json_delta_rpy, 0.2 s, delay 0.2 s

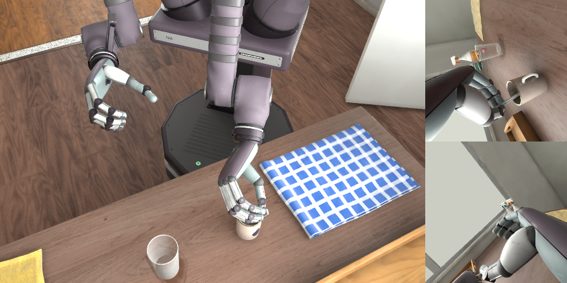R 621 -16 270, 32 94 -14, 94 -29 19, 71, tips 14 -1 140, 21 84 141, 4 85 140, -12 85 136, -27 88 120. L 683 264 107, 50 67 -55, -74 66 13, 0, tips 16 -35 139, 21 -48 141, 4 -47 140, -12 -46 136, -27 -44 120. Camera 1062 298 807, -59 -21 -78, -33 94 0

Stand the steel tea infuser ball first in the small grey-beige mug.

{"left": {"position": {"x": -1.5, "y": -2.0, "z": 1.9}, "grip": 0.13, "thumb": {"thumb_x": 0.2, "thumb_y": 9.4, "thumb_z": 0.4}, "index": {"index_x": 0.1, "index_y": -9.6, "index_z": 0.3}, "middle": {"middle_x": -0.1, "middle_y": -9.4, "middle_z": 0.3}, "ring": {"ring_x": 1.0, "ring_y": -5.9, "ring_z": -1.0}, "little": {"little_x": 0.0, "little_y": -16.2, "little_z": 0.9}}}
